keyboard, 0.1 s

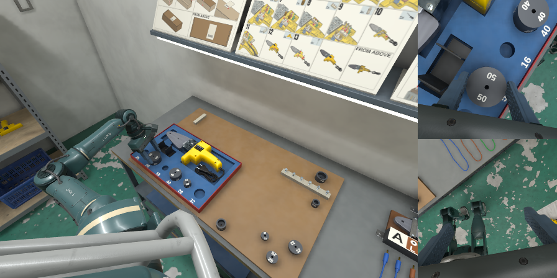R 319 402 -114, 0 100 0, 46 0 -89, 110. L -266 692 601, 32 94 -12, -35 0 -94, 58. Base. Camera 1561, -3 71 71, 100 4 0

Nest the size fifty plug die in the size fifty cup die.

L> x10
